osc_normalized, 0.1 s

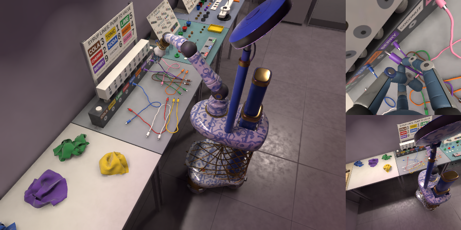R 626 -210 1004, 45 1 -89, -85 -28 -44, 15, tips 0 28 100, 9 0 144, -9 0 144. Base. Camera -143 1226 2169, 27 -62 -74, -92 -39 -1

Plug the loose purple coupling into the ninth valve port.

[0.001, -0.089, 0.044, -0.021, 0.012, -0.085, 0.82, 0.000, 0.000, 0.000, 0.000, 0.000, 0.000, 0.000, 0.000, 0.000, 0.000, 0.000, 0.000]
